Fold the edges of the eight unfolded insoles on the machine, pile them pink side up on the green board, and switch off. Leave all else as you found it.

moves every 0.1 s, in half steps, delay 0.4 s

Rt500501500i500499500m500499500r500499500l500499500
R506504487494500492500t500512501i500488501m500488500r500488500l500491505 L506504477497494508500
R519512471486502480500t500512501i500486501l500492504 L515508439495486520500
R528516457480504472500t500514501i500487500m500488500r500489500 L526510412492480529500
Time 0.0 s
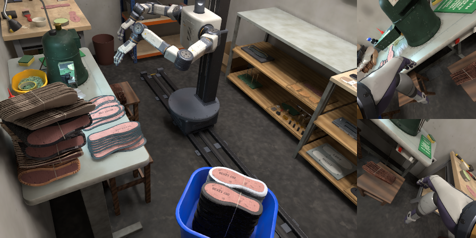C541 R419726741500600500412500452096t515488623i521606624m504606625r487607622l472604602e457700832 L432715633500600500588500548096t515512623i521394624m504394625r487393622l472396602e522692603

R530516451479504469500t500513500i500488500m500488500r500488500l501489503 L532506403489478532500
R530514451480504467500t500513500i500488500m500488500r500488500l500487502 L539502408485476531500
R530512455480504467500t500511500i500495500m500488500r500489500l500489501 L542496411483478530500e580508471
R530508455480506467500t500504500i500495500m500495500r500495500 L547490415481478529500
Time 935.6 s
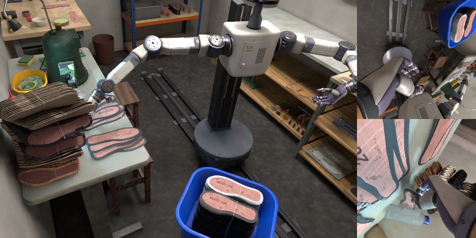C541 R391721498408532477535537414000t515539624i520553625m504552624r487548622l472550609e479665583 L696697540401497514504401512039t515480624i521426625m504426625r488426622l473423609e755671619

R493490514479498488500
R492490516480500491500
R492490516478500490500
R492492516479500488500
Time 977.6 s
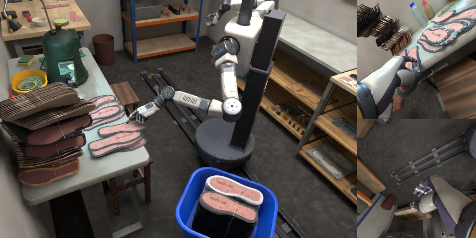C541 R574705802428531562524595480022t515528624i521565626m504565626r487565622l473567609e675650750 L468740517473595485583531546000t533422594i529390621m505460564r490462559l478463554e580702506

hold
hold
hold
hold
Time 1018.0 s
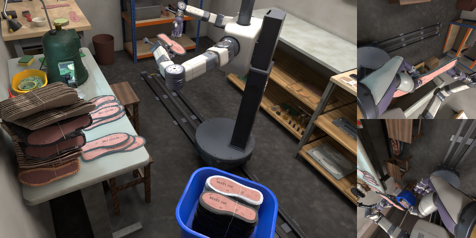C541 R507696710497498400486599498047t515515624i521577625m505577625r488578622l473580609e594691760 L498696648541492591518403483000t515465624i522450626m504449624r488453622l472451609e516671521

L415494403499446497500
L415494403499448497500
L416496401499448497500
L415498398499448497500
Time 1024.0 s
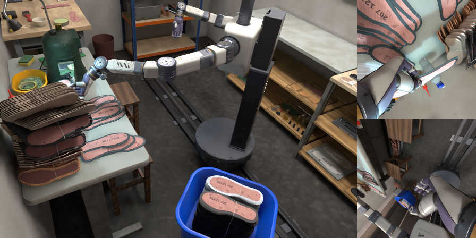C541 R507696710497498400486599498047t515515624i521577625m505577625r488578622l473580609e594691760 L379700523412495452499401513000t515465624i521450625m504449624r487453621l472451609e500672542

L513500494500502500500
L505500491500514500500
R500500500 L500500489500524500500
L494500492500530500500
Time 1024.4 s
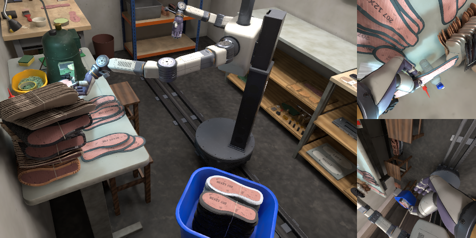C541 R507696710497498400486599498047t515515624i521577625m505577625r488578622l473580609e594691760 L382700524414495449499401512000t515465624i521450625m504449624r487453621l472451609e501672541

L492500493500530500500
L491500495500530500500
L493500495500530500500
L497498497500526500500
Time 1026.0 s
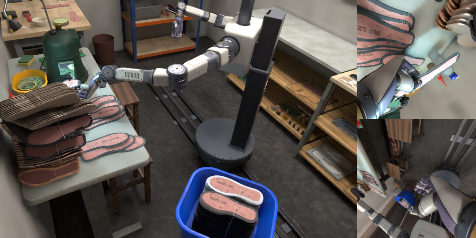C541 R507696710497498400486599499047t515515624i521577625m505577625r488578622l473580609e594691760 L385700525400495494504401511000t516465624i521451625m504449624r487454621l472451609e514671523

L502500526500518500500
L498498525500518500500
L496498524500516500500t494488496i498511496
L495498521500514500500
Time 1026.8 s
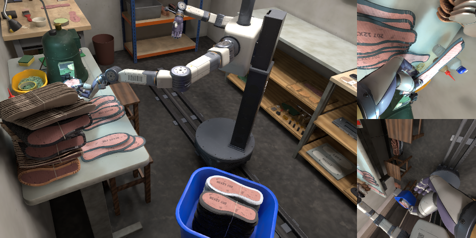C541 R507696710497498400486599499047t515515624i521577625m505577625r488578622l473580609e594691760 L387700529401495511506401511000t519464624i521450626m504449624r488453622l472451609e517671520

L494498523500518500500
L495498526500518500500
L498498531500516500500
L500498536498516499500
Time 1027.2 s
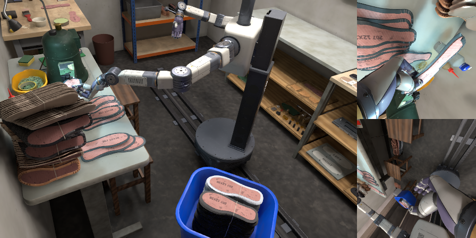C541 R507696710497498400486599499047t515515624i521577625m505577625r488578622l473580609e594691760 L388700530402495520507401510000t518465624i521451625m504449624r487454622l472451609e517671520

L504498531498516499500
L505498534500516500500
L503500535500516500500
L501500534500514500500
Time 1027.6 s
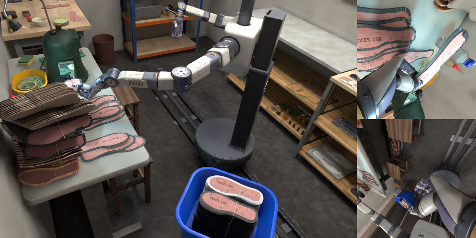C541 R507696710497498400486599499047t515515624i521577625m505577625r488578622l473580609e594691760 L388700531404495528508401509000t516466625i522452625m504449624r487454621l472451609e518671520

L503500529500514500500
L504500531500514500500
L503500533500514500500
L504500531498514499500
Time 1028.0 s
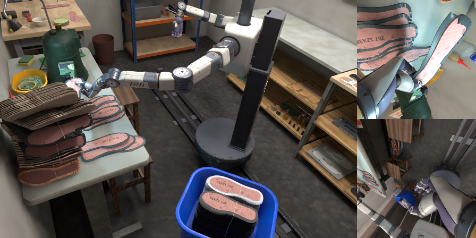C541 R507696710497498400486599499047t515515624i521577625m505577625r488578622l473580609e594691760 L390700535407495537509401509001t514466625i522452625m504449624r487454621l472451609e519671518

L503500527500514500500
L504502525500514500500i499506498r501502499
L504500525500516500500t500485495r501500500
L507500522498516499500
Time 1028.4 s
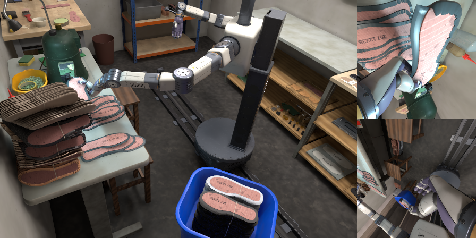C541 R507696710497498400486599499047t515515624i521577625m505577625r488578622l473580609e594691760 L392700538410495544510401508001t514467625i522452625m504449624r487454621l472451609e520672518

L509500518498516499500
L512502519498516499500
L517502519500516500500
L518502515500516500500
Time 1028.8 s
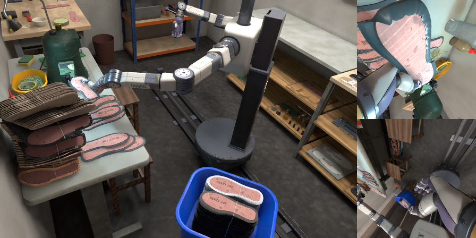C541 R507696710497498400486599499047t515515624i521577625m505577625r488578622l473580609e594691760 L394699542415494552511401507001t514466624i522451625m504449624r488453622l472451609e520672517

L519504513501514498500
L519502511499514497500
L521502514498512499500
L511500510498510499500
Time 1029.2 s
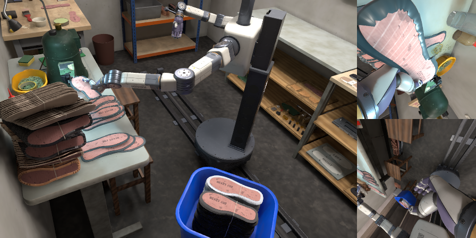C541 R507696710497498400486599499047t515515624i521577625m505577625r488578622l473580609e594691760 L397699544420494559512401506000t516465624i522450626m504449624r488453622l472451609e522672516

L504502501
hold
Lr500503498
hold
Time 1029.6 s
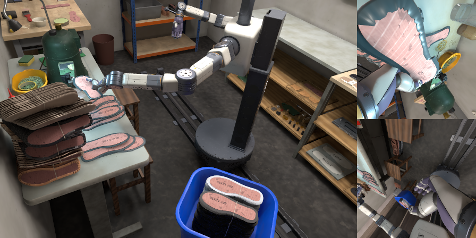C541 R507696710497498400486599498047t515515624i521577625m505577625r488578622l473580609e594691760 L401699546424494565512401505000t516465624i522450626m504449624r488453622l472451609e523671515

hold
L518498496
L539496490500498500500
R503500499 L556492492
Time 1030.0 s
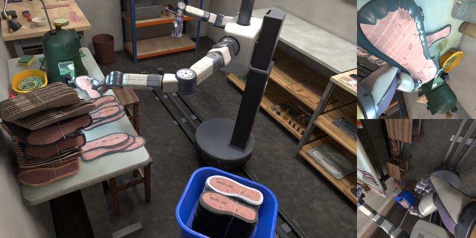C541 R507696710497498400486599498047t515515624i521577625m505577625r488578622l473580609e594691760 L401700546425495566512401505000t516465624i522450626m504449624r488453621l472451609e523671515

L563492501
R503500499 L573492510
R503500499 L580492519
R503500499500502500500 L582490533500506500500e565470472
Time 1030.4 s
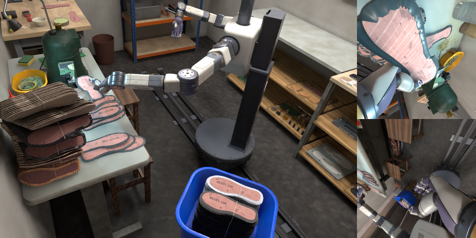C541 R507696710497498400486599498047t515515624i521577625m505577625r488578622l473580609e594691760 L406699545425495566512401505000t516465624i522450626m504449624r487453621l472451609e529668511

R503500499 L579490547500512500500e556478479
L573494570502522501500e536490487
R501500498 L568498591500532500500
L564500607500540500500
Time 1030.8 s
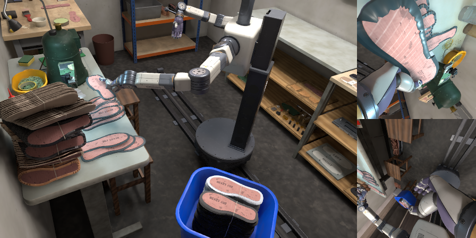C541 R507696710497498400486599498047t515515624i521577625m505577625r488578622l473580609e594691760 L419698547424495565511401506000t516465624i522450626m504449624r487453621l472451609e539662506

R503500499 L565500612500544500500
L566500614500544500500
R503500499500502500500 L569500613500544500500
L571500612500544500500t497488496i498510496r501503499
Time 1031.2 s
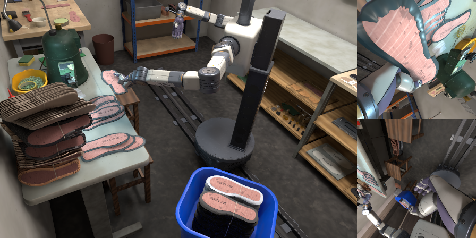C541 R508696710496498400486599499047t515515624i521577625m505577625r488578622l473580609e595691760 L436696563436495577513401503000t516465624i522450626m504449624r487453621l472451609e547659503

R503500499 L572500610500544500500
L574500609500544500500
R503502499 L576500609500546500500
L577500607500546500500
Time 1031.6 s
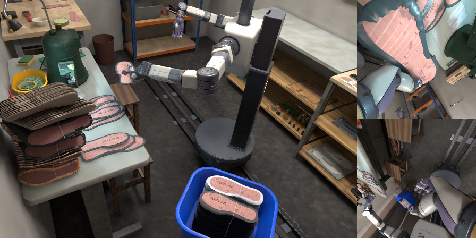C541 R508696709496498400486599499047t515515624i521577625m505577625r488578622l473580609e595692760 L451697586462495592513401499000t516465624i522450626m504449624r487453621l472451609e544661504

R503500499 L579500608500548500500
R503500499500502500500 L577500607500548500500
L581500609500548500500e427530546
R503502499 L579500608500550500500e420528559
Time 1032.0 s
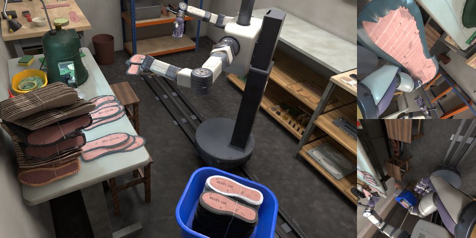C541 R509696709495498400486599499047t515515624i521577625m505577625r488578622l473580609e596692761 L467696609492494599512401496000t516465624i522450625m504449624r488454621l472451609e536665507

L579498608500552500500
L576500609500554500500
R501500498 L576500609500556500500
R503500499 L574500610500558500500
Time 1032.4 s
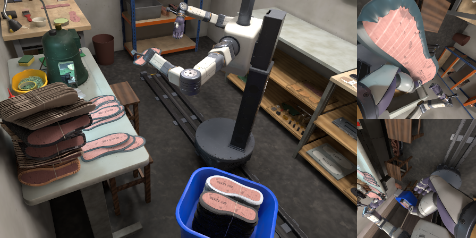C541 R509696709495498400486599499047t515515624i521577625m505577625r488578622l473580609e597692761 L484697630525495597510401492000t516465624i522450625m504449624r488454621l472451609e522671516

R503500499 L566500603500556500500
R502500501500502500500 L541500569500536500500
L516500527500514500500e481498536
hold
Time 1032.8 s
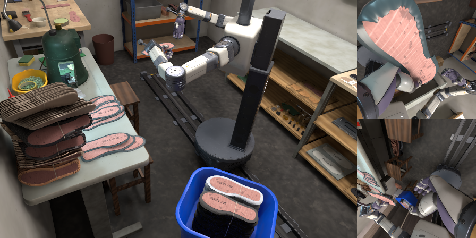C541 R509696709495498400486599499047t515515624i521577625m505577625r488578622l473580609e597692761 L499697649555494584507401489000t516465624i522450625m504449624r488454621l472451609e509676529

hold
L500500500t496488496r501504498
hold
hold
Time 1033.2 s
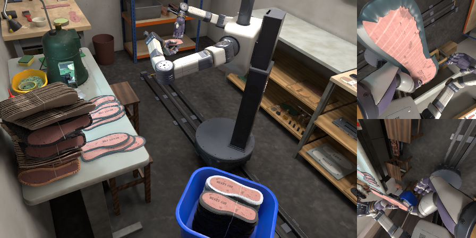C541 R510696709494498400486599499047t515515624i521577625m505577625r488578622l473580609e598692761 L509697662575494566503401488000t516465624i522450625m504449624r488454621l472451609e498679547

hold
hold
hold
hold
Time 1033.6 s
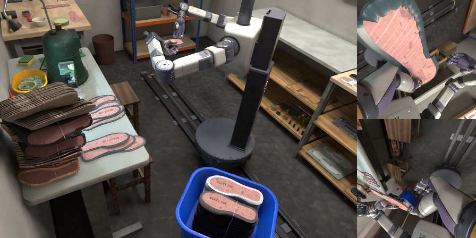C541 R510696709494498400486599499047t515515624i521577625m505577625r488578622l473580609e598692761 L509696662574494566503401488000t515465624i522450625m504449624r488454621l472451609e498679547

hold
hold
hold
hold
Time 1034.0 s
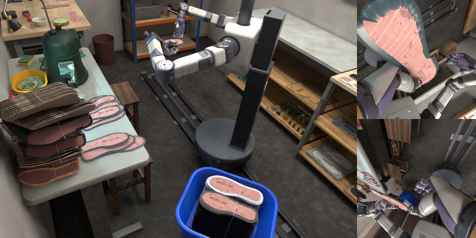C541 R510696709494498400486599499047t515515624i521577625m505577625r488578622l473580609e598692761 L509696662574494566503401488000t515465624i522450625m504449624r488454621l472451609e498679547

hold
hold
hold
hold
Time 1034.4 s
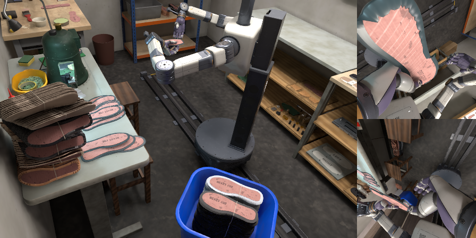C541 R510696709494498400486599499047t515515624i521577625m505577625r488578622l473580609e598692761 L509696662574494567503401488000t515465624i522450625m504449624r488454621l472451609e498679547

hold
hold
hold
hold
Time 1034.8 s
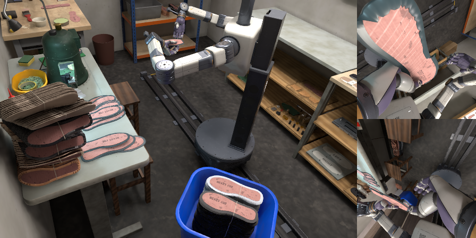C541 R510696709494498400486599499047t515515624i521577625m505577625r488578622l473580609e598692761 L509696662574494567503401488000t515465624i522450625m504449624r488454621l472451609e498679547

hold
hold
hold
hold
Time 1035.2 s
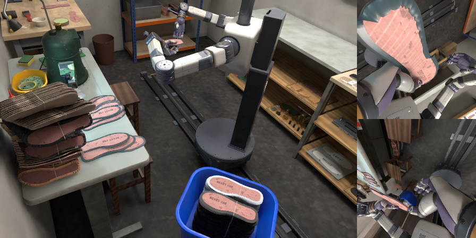C541 R510696709494498400486599499047t515515624i521577625m505577625r488578622l473580609e598692761 L509696662574494567503401488000t515465624i522450625m504449624r488454621l472451609e498679547

hold
hold
hold
hold
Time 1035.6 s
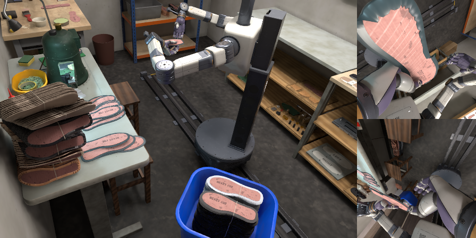C541 R510696709494498400486599499047t515515624i521577625m505577625r488578622l473580609e598692761 L509696662574494567503401488000t515465624i522450625m504449624r488454621l472451609e498679547

R482500528502484501500 L525502519500520500500
R463500551502468501500 L548502538501538498500
R443500542500458500500 L559504550501550496500
R434502507498456499500 L552506546503550499500
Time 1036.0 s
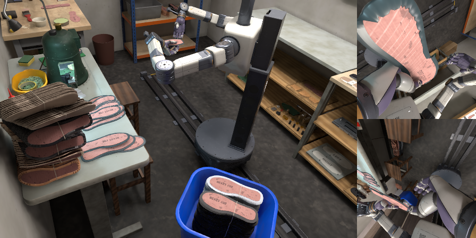C541 R510696709494498400486599499047t515515624i521577625m505577625r488578622l473580609e598692761 L509696662574494567503401488000t515465624i522450625m504449624r488454621l472451609e498679547

R427498462500458500500 L551502537503550499500
R425498436500462500500 L545500530503544499500
R443498440500474500500 L529500521501530498500
R467500461502486501500
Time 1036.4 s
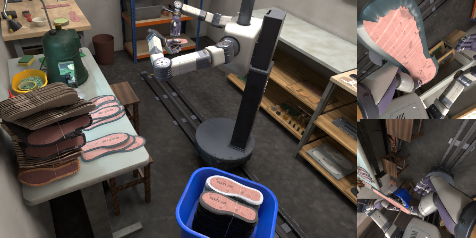C541 R503697716515498401487599496047t515515624i521577625m505577625r488578622l473580609e577687752 L518697669589493546499401487000t515465624i522450625m504449624r488454621l472451609e493682564

R484500478501494503500
R488498479499496502500
R484500478500496500500 L500500500
R484500480501494498500
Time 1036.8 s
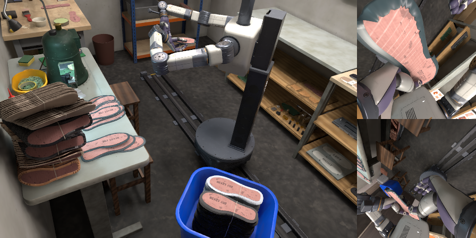C541 R491696706536498407488599493047t515515624i521577625m505577625r488578622l473580609e557679736 L526697673597491521494401486000t515465624i522450625m504449624r488454621l472451609e491684577

R484500480500494500500e476470466
R487502476500494500500e476470466
R490506475499494497500e474468459
R488502479500496500500e471468450
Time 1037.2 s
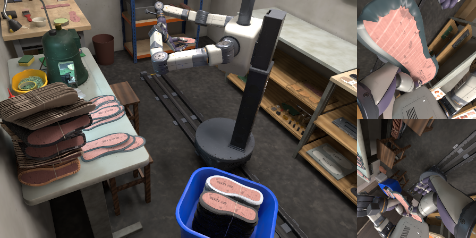C541 R489696702539498408487599493047t515515624i521577625m505577625r488578622l473580609e554678732 L526697673597492521494401487000t515465624i522450625m504449624r488454621l472451609e491684577

R486494491e478476465
R492494497501500503500e489484482
hold
hold
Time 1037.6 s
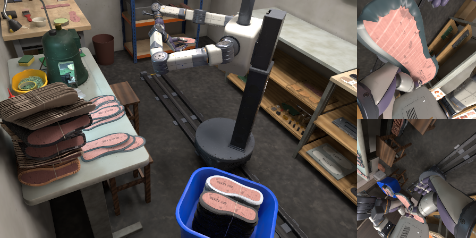C541 R486697698543497410489599492047t515515624i521577625m505577625r488578622l473580609e549672725 L526697673597492521494401487000t515465624i522450625m504449624r488454621l472451609e491684577

R500500500
hold
hold
hold
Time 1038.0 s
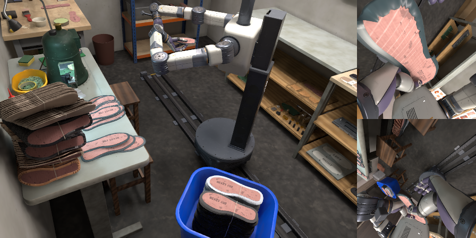C541 R484696697543499410488599493047t515515624i521577625m505577625r488578622l473580609e546668720 L526697673597492521494401487000t515465624i522450625m504449624r488454621l472451609e491684577

hold
hold
hold
hold
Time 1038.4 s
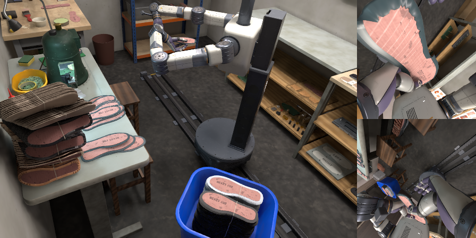C541 R485696697544499410488599493047t515515624i521577625m505577625r488578622l473580609e546668719 L526697673597492521494401487000t515465624i522450625m504449624r488454621l472451609e491684577

hold
hold
hold
hold
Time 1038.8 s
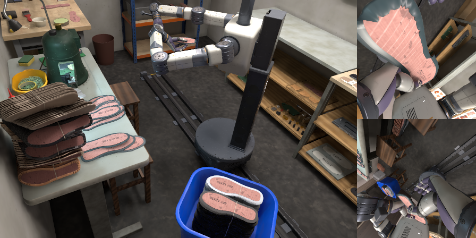C541 R485696697544499410488599493047t515515624i521577625m505577625r488578622l473580609e546668719 L526697673597491521494401487000t515465624i522450625m504449624r488454621l472451609e491684577

hold
hold
hold
hold
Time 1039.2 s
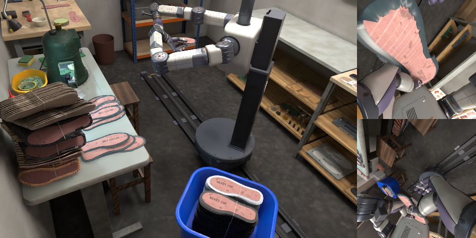C541 R485696697544499410488599493047t515515624i521577625m505577625r488578622l473580609e546668719 L526697673597491521494401487000t515465624i522450625m504449624r488454621l472451609e491684577

hold
hold
hold
hold
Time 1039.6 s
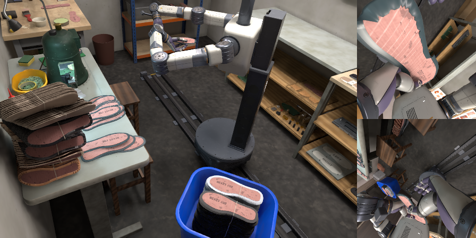C541 R485696697544499410488599493047t515515624i521577625m505577625r488578622l473580609e546668719 L526697673597491521494401487000t515465624i522450625m504449624r488454621l472451609e491684577

hold
R508500484t500505500i500495500m499495500r500495500l500495500
R516502467
R523500459498500499500t500505500i500495500m500495500r500495500l500495500
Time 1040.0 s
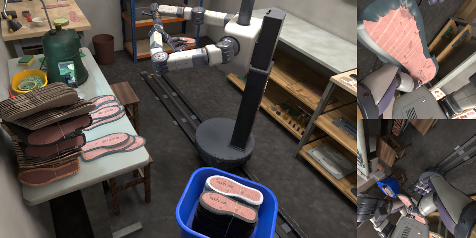C541 R485696697544499410488599493047t515515624i521577625m505577625r488578622l473580609e546668719 L526697673597492521494401487000t515465624i522450625m504449624r488454621l472451609e491684577

R521498457t500504500i500495500m500495500r500494500l500495500
R520498456501500498500t500504500i500495500m500495500l500495500
R520498460i500495500m500495500r500494500l500495500
R518498468t500504500i500495500m500495500r500494500l500495500
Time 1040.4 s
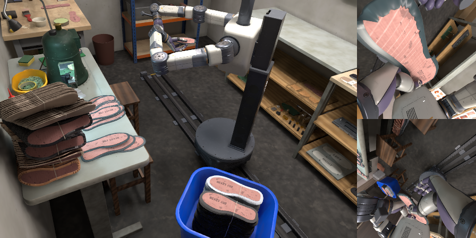C541 R486697693544498410488599492039t515519624i521573625m504573625r488574622l473576609e552668730 L526697673597492521494401487000t515465624i522450625m504449624r488454621l472451609e491684577

R511500481t500504500i500495500m500495500r500494500l500495500
Rt500504500i500495500m500495500r500494500l500495500
Rt500504500i500495500m500495500r500494500l500495500
Rt500504500i500495500m500495500r500494500l500495500
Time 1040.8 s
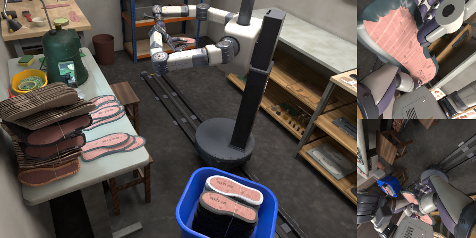C541 R491696684544498410489599492029t515523624i521567625m504567625r488567622l473570609e556667736 L526697673597491521494401486000t515465624i522450625m504449624r488454621l472451609e491684576

Rt500504500i500495500m500495500r500494500l500495500
Rt500505500i500495500m500495500r500494500l500495500
Rt500505500i500495500m500495500r500494500l500495500
Rt500505500i500495500m500495500l500495500
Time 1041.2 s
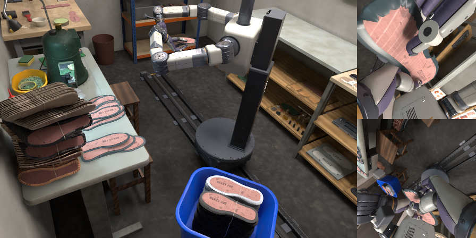C541 R491696683544498410489599492018t515528624i521561625m504561625r488560622l472563609e556667736 L526697673597491521494401487000t515465624i522450625m504449624r488454621l472451609e491684577

Rt500505500i500495500m500495500l500495500
Rt499505500
Rt500502500m500500499r500496500l500494500
Rt500507498i500495498m500499499
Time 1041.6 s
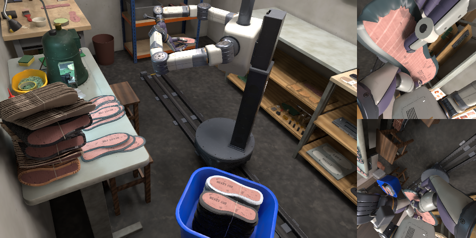C541 R491696683544498410489599492007t515533624i521556626m504555625r488553622l472558609e556667736 L526697673597491521494401487000t515465624i522450625m504449624r488454621l472451609e491684577

Rt501512495i499492496m500498498
Rt501515494i499492496m500497498r500497498
Rt501515495i499491497m501496499
Ri500490497
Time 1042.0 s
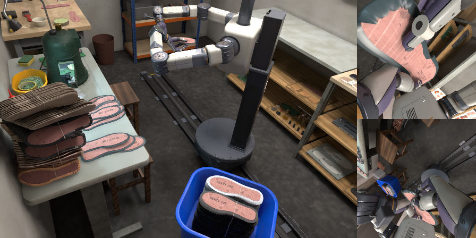C541 R491696683544498410489599492001t515536625i521553626m504551625r488550622l472552609e556667736 L526697673597492521494401487000t515465624i522450625m504449624r488454621l472451609e491684577

Lt498493498i499506498r501502499
Lt500499500i500501500r500501500
Lt500502500i500498500m500498500r500498500l500498500
Lt500503500i500495501m500496500r500496500l500496500
